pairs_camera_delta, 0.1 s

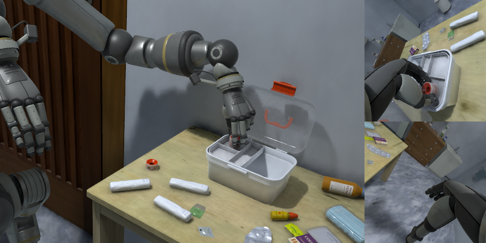R -244 19 698, -8 89 45, 71 37 -60, 81, tips 13 -10 103, 18 89 104, 3 90 105, -11 90 102, -24 88 86. L 126 39 1054, 9 87 49, -25 -46 85, 21, tips 13 -21 104, 20 -55 105, 5 -56 105, -8 -36 47, -18 -35 42. Camera 585, 8 -89 -45

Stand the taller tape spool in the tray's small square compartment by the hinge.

R: position x=+0 y=+0 z=+0 | L: position x=+0 y=+2 z=+1 grip=+1 thumb thumb_x=+0 thumb_y=+1 thumb_z=+0 index index_x=+0 index_y=-1 index_z=+0 middle middle_x=+0 middle_y=-1 middle_z=+0 ring ring_x=+0 ring_y=+0 ring_z=+0 little little_x=+0 little_y=+0 little_z=+0
